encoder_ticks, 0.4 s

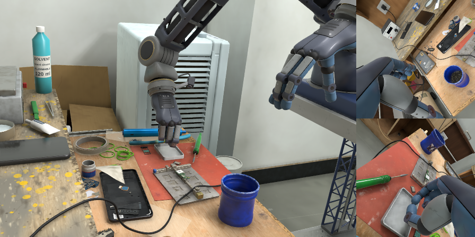R joints -12 59 -31 97 77 66 -148, 696 -108 22, 0 0 -100, 11 99 0, 0, tips 14 31 90, 15 47 91, 6 37 56, -8 34 50. L joints 1 8 -12 134 79 9 -88, 610 185 226, 0 0 -100, -100 0 0, 81, tips 13 10 103, 18 -89 104, 3 -89 105, -11 -90 102. Torso joints 432. Camera 983 577 368, -38 -86 -35, -92 38 8
1909,2722,1699,3147,2928,2798,362,0,14,31,90,15,47,91,6,37,56,-8,34,50,2055,2134,1915,3578,2952,2147,1044,81,13,10,103,18,-89,104,3,-89,105,-11,-90,102,432

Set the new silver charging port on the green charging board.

1853,2661,1694,3237,3050,2706,453,0,15,35,88,16,44,89,6,37,55,-8,35,49,2057,2135,1916,3578,2958,2147,1037,81,13,10,103,18,-89,104,3,-89,105,-11,-90,102,432
